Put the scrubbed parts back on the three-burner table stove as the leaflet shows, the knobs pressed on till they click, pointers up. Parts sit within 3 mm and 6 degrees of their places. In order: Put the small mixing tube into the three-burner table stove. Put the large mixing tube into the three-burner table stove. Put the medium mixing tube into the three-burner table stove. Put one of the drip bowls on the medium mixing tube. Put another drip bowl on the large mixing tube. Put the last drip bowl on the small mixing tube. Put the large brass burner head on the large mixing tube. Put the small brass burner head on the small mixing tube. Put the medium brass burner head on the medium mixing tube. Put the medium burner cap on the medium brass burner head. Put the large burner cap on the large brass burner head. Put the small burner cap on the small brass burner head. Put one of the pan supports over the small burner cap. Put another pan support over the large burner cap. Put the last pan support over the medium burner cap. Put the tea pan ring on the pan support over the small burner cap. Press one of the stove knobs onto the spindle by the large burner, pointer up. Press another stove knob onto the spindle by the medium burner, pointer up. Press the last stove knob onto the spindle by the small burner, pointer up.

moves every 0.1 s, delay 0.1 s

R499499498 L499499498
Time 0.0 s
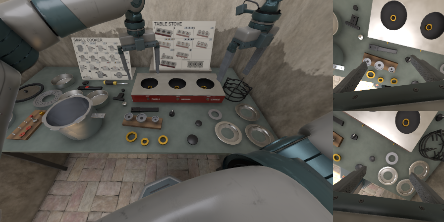C552 R571571353500600500593500536128e633488296 L473579368500600500593500536128e410523310

R500498498 L499498498
R500494499e499496503 L499495498e502497501
R500489499e499491503 L500490499e502492501
R499483499e499484503 L500484499e502486501
R499478498e499479503 L500478499e502480501
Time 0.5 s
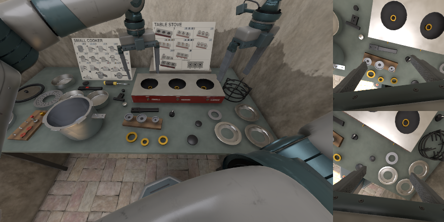C552 R571571353500600500593500536128e633489296 L473579368500600500593500536128e410523310

R499473498e499474502 L499473498e502475501
R499468498e498471501 L499467498e502471501
R500464498e498470501 L499464498e503470500
R500466499e498470501 L499466499e503471501
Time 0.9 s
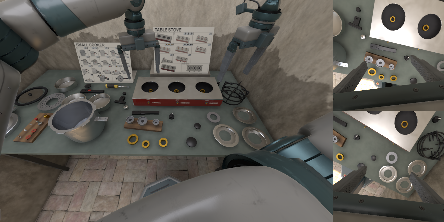C552 R571570353500600500593500536128e633489296 L473578368500600500593500536128e410523310

R500468499e499471502 L500468499e503472501
R499469499e499471502 L500469499e503472501
R499470498e499471503 L500470498e502472501
R499470498e499471503 L499470498e502472501
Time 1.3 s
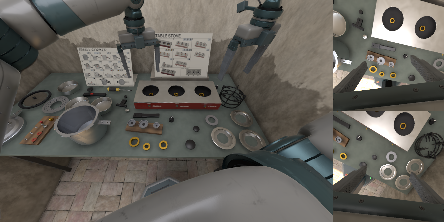C552 R571569353500600500593500536128e633488295 L473577368500600500593500536128e411522310

R499469498e499470502 L499469498e502471501
R499470498e499471503 L499470498e502472501
R499469498e499471502 L499469499e502472501
R499470499e499471503 L499471499e502473501
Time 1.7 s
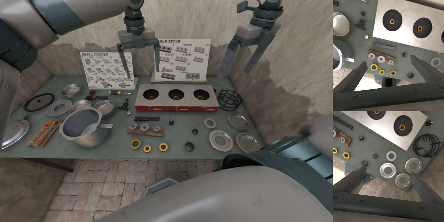C552 R571569353500600500593500536128e633488295 L473577368500600500593500536128e411522310

R500469499e499471502 L499470499e502472501
R500470499e499471503 L500470498e502472501
R499469498e499470502 L500469498e502471501
R499470498e499471503 L500470498e502472501
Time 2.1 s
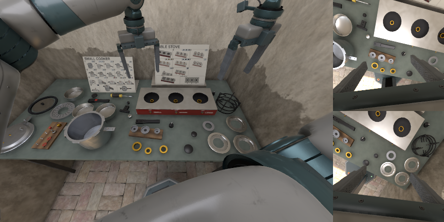C552 R571569353500600500593500536128e633488295 L473577368500600500593500536128e411522310

R499470498e499471503 L499470498e502472501
R499470498e499471503 L499470498e502472501
R499469498e499471503 L499470498e502472501
R499470498e499471503 L499470498e502472501
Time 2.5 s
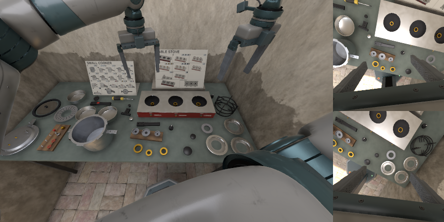C552 R571569353500600500593500536128e633489295 L473577368500600500593500536128e411523310

R500469498e499470502 L499470498e502472501
R500470498e499470502 L499470498e502472501
R500469498e498470502 L499469498e502472501
R499470498e498471503 L500471498e502473501
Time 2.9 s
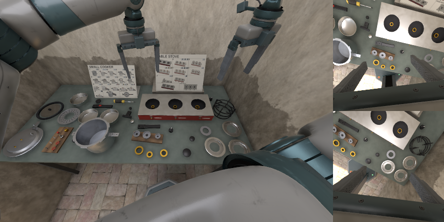C552 R571569353500600500593500536128e633488295 L473577367500600500593500536128e410522310

R499470498e498471503 L500470498e503473501
R499471499e499472504 L499471499e503473501
R499474499e499473504 L499474499e502474502
R499479498e500476505 L499479498e501478502
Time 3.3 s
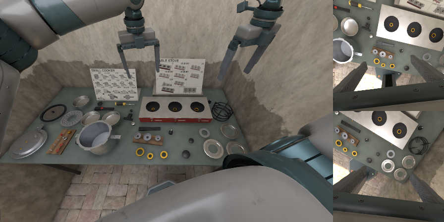C552 R571569353500600500593500536128e633488295 L473578368500600500593500536128e411522310

R499485498e499482504 L499485498e501485502
R500490498
L499495498
hold
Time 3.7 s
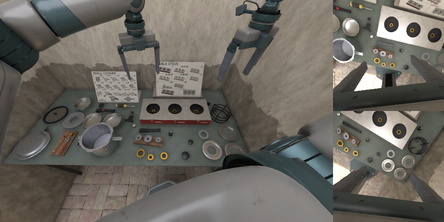C552 R571571353500600500593500536128e633488296 L473579368500600500593500536128e410523310

hold
R499498498
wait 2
B501501498
B506505490
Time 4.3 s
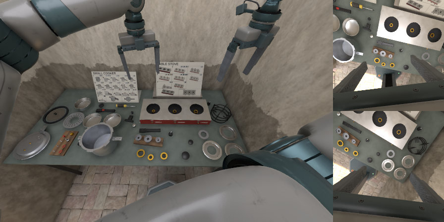C552 R571571353500600500593500536128e633488296 L473579367500600500593500536128e410523310

B514511477
B523517464
B531522453
B537526444
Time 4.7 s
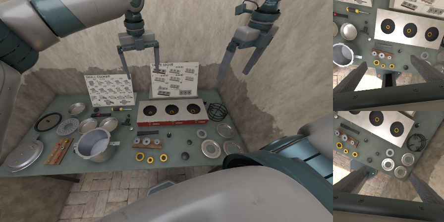C552 R571571353500600500593500536128e631488297 L472579368500600500593500536128e409523311

B542530435
B547532428
B550534424
B551534422
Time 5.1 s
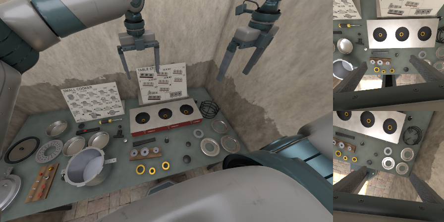C552 R571571353500600500593500536128e633488298 L473579368500600500593500536128e411523306

B550534422
B549533425
B546532430
B541529436
